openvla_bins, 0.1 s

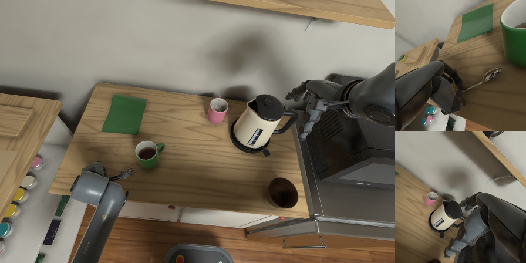R 251 -42 500, -11 51 86, 7 -85 52, 96, tips 17 -13 122, 29 106 123, 6 107 125, -18 107 121. L -332 178 725, -4 58 81, 57 68 -46, 0, tips 17 -37 108, 24 -50 109, 6 -44 64, -14 -42 57. Camera 767, 11 -51 -86

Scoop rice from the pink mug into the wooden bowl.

128 128 128 128 128 128 255 128 128 128 128 128 128 128 128 128 128 128 128 130 130 124 127 133 119 0 128 128 128 128 128 128 128 128 128 128 128 128
